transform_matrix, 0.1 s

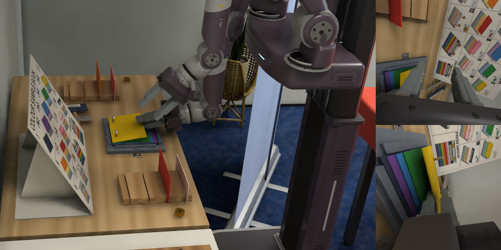R 485 -4 46, 98 0 -20, 20 1 98, 13. L 486 167 185, 67 -4 -74, 74 1 67, 50. Base. Camera 758 1672 996, -21 -85 -49, -98 20 9
right matrix: 0.000 0.204 0.979 0.485 1.000 0.005 -0.001 -0.004 -0.005 0.979 -0.204 0.046; gripper: 0.013
left matrix: 0.017 0.745 0.667 0.486 0.999 0.013 -0.040 0.167 -0.039 0.667 -0.744 0.185; gripper: 0.050
base: 0.000 0.000 0.000

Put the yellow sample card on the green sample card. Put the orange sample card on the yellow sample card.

right matrix: 0.000 0.209 0.978 0.471 1.000 0.003 -0.001 -0.005 -0.003 0.978 -0.209 0.050; gripper: 0.012
left matrix: 0.002 0.833 0.553 0.478 1.000 -0.002 -0.001 0.194 0.000 0.553 -0.833 0.173; gripper: 0.051
